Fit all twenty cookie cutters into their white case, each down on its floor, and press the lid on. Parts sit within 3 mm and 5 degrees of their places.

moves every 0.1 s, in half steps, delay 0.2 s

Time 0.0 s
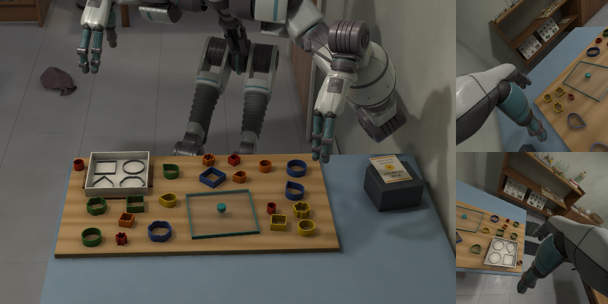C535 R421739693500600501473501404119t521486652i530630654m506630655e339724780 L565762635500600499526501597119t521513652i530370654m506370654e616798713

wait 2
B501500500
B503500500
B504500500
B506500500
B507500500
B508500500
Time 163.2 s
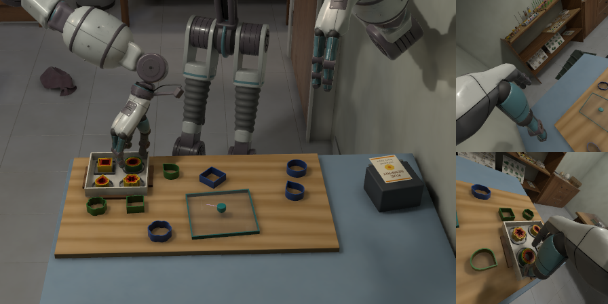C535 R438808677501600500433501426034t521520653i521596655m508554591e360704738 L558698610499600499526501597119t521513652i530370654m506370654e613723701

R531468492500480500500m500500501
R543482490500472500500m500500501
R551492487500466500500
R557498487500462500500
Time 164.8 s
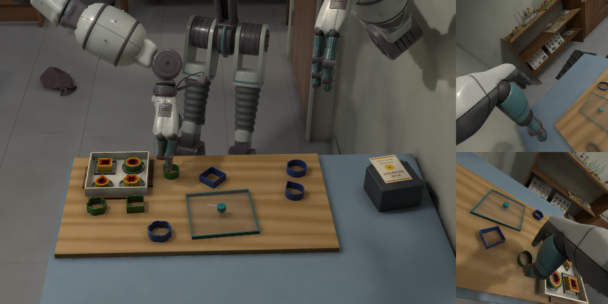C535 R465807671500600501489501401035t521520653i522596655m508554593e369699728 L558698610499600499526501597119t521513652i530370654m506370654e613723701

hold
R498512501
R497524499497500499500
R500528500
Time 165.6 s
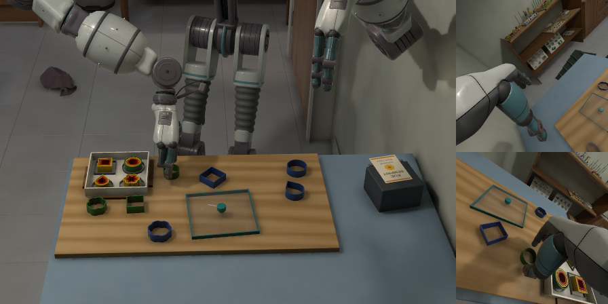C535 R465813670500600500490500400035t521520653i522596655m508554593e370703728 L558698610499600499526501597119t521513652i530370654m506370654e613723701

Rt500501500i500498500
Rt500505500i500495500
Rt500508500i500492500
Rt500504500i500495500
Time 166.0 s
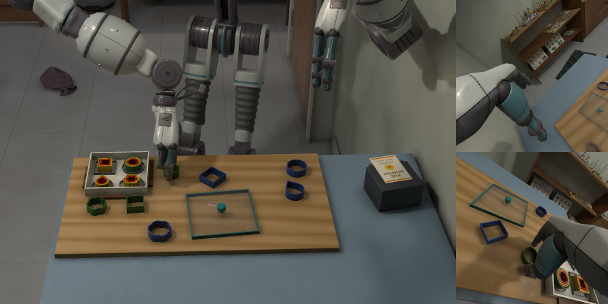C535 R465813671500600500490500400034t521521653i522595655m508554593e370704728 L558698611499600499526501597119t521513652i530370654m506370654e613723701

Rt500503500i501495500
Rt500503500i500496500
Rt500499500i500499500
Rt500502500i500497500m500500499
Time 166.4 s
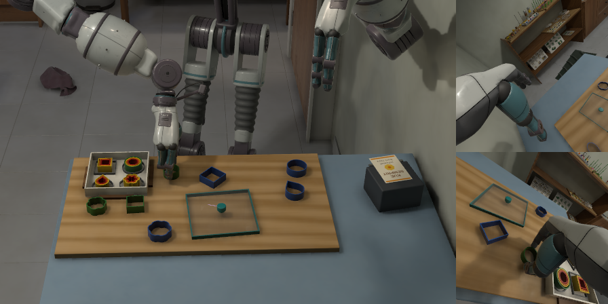C535 R465813671500600500490500400025t521526653i522589655m508554593e370704728 L558698611499600499526501597119t521513652i530370654m506370654e613723701

Rt501505499i501495499m500500496
hold
Rt501507499i501494499m500500496
Rm500500496
Rm500500496
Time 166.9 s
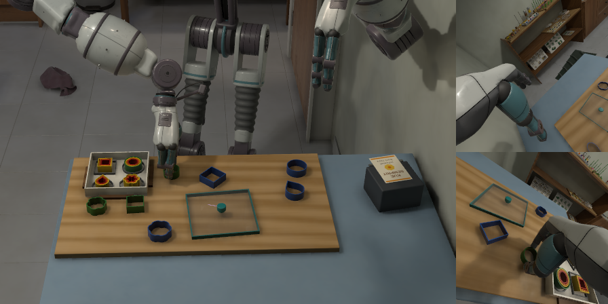C535 R465813671500600500490500400024t521527653i523588655m509554589e370704728 L558698611499600499526501597119t521513652i530370654m506370654e613723701

R500496500m500500496
R500480500
R500462500m500500497
R497454499500502500500e495464497
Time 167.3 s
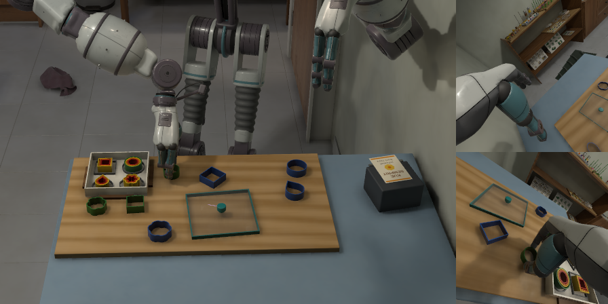C535 R465813671500600500490500400024t522527653i523588655m509555584e370704728 L558698611499600499526501597119t521513652i530370654m506370654e613723701

R491454497500506500500
R478454492500512500500
R465458489503518501500
R450472483502526499500
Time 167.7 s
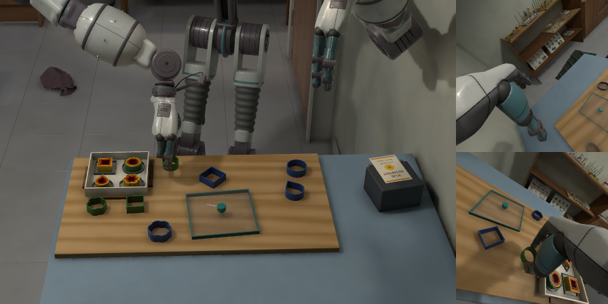C535 R464804670500600499488499401024t522527653i523588655m509555582e368698728 L558697611499600499526501597119t521513652i530370654m506370654e613723701

R438488479500532500500
R434502478500534500500
R435500476500534500500
R433500476501536502500
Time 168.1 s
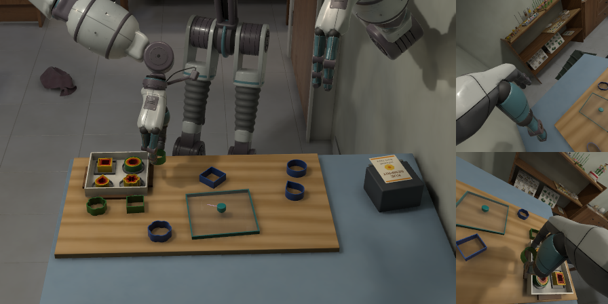C535 R454799667500600500471500404023t522527653i523588655m509555582e364695732 L558698611499600499526501597119t521513652i530370654m506370654e613723701

R434500478499536503500
R434500478499534503500
R433500476500534500500
R433500476500534500500
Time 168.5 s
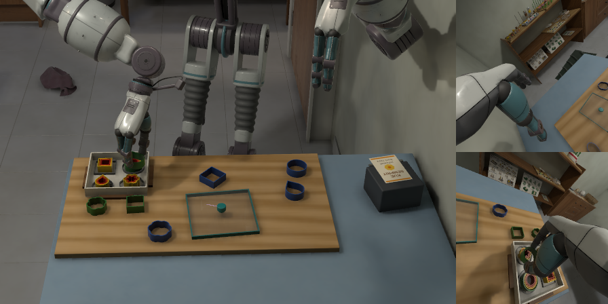C535 R441799662500600500448500415023t522527653i523588655m509555582e361696735 L558698611499600499526501597119t521513652i530370654m506370654e613723701

R435500477498534501500
R445500481499530503500e498498501
R455502486501524502500
R472512491501516502500
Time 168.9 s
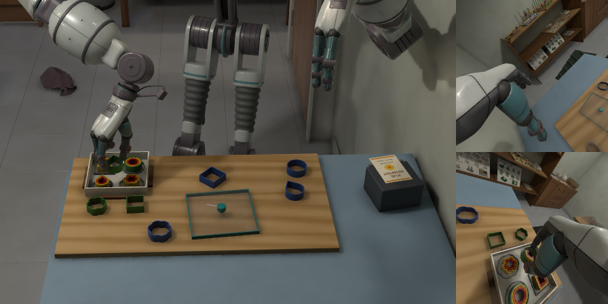C535 R427799658500600499429500430023t522527653i523588655m509555582e359697737 L558698611499600499526501597119t521513652i530370654m506370654e613723701

R483524493500510500500
R493534498
R496532499
R500518500
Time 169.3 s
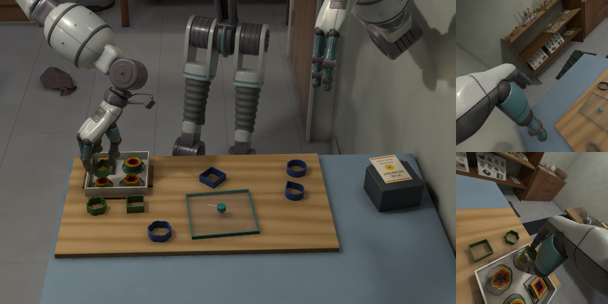C535 R420801655500600500420500440023t522527653i523588655m509555582e359698737 L558698611499600499526501597119t521513652i530370654m506370654e613723701

R502506499
hold
hold
hold
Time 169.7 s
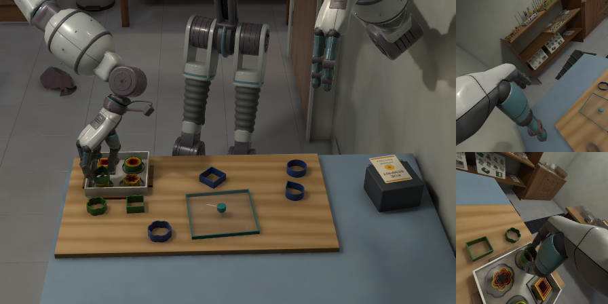C535 R420805655500600499420500440023t522527653i523588655m509555582e360701737 L558698610499600499526501597119t521513652i530370654m506370654e613723701

R500502500501498502500
hold
R500504500503498501500
R500504500
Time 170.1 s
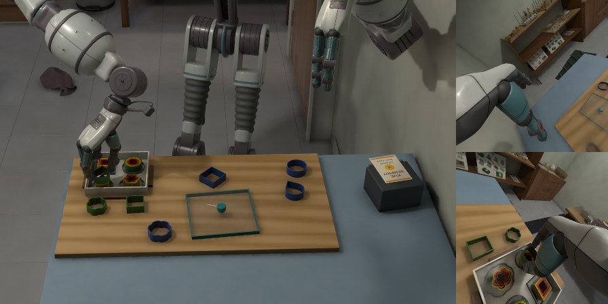C535 R420806655499600500421499439023t522527653i523588655m509555582e360701736 L558698611499600499526501597119t521513652i530370654m506370654e613723701

R500506500
R500508500
R498512501
R500512500
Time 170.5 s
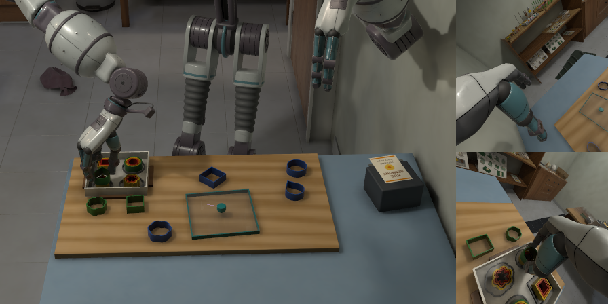C535 R420807655499600501421500439023t522527653i523588655m509555582e361701736 L558698611499600499526501597119t521513652i530370654m506370654e613723701

R500510500
R500510500
R500510500
R500512500
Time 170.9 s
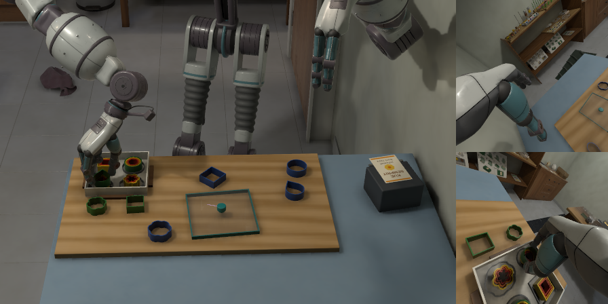C535 R420809655499600501421500439023t522527653i523588655m509555582e361702736 L558698611499600499526501597119t521513652i530370654m506370654e613723701

R500510500
R500510500
R500506500
hold
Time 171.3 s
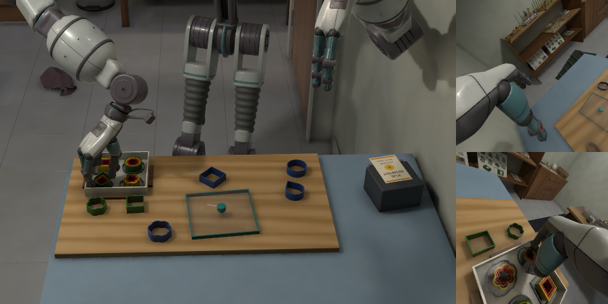C535 R420811655499600501421500439023t522527653i523588655m509555582e362704736 L558698611499600499526501597119t521513652i530370654m506370654e613723701

hold
hold
R500500500497504499500
R497500499497506499500
hold
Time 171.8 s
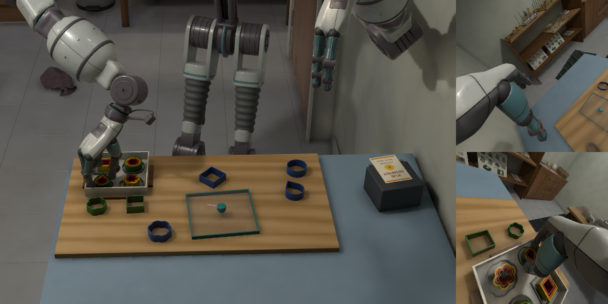C535 R420812655499600501421500439023t522527653i523588655m509555582e362704736 L558698611499600499526501597119t521513652i530370654m506370654e613723701

R500500500500502500500
hold
hold
Rt501504499i500495499
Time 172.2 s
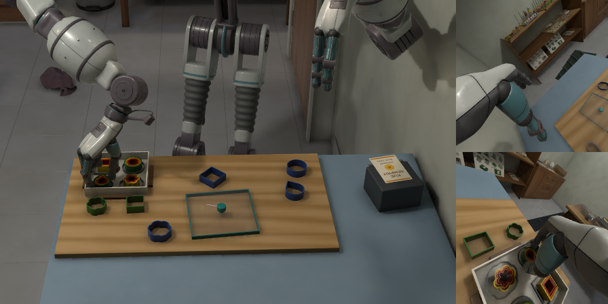C535 R419812655499600500419499441023t522527653i523588655m509555582e362705736 L558698611499600499526501597119t521513652i530370654m506370654e613723701

Rt500501500i500498500
Rt500499500i500501500
hold
Rt500499500i500501500
Rt500499500i500501500
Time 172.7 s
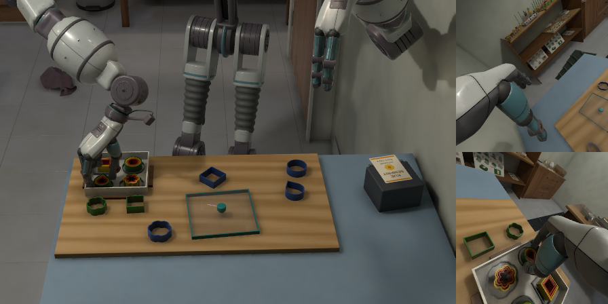C535 R419812655499600500419499441025t522526653i522588655m509555582e362705736 L558698611499600499526501597119t521513652i530370654m506370654e613723701

Rt500497500i500503500
Rt500498500i500502500
Rt500499500i500502500m500500504
Rm500500505
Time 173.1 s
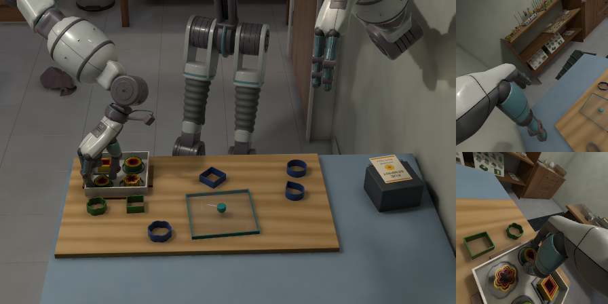C535 R419812655499600500419499441027t521525653i522590655m509555582e362705736 L558698611499600499526501597119t521513652i530370654m506370654e613723701

hold
Rm500500502
Ri499502500
hold
